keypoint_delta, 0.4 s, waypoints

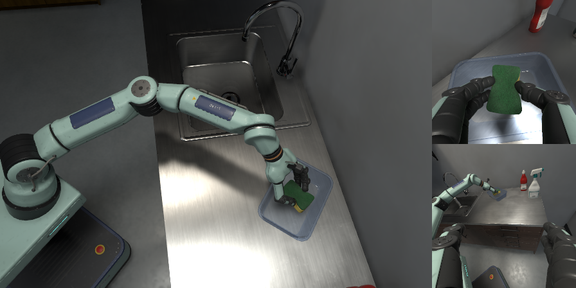R -332 696 -87, 74 54 39, 30 25 -92, 152, tips 0 -92 177, 15 90 178, -15 90 178. L 316 982 326, 54 75 -38, -57 -1 -82, 41, tips 0 32 177, 15 -28 178, -15 -34 178. Camera 1973, 5 89 45, 100 -6 0

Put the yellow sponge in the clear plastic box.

R500500500 L505540496509500512492500487t500495499i500503499m500505499
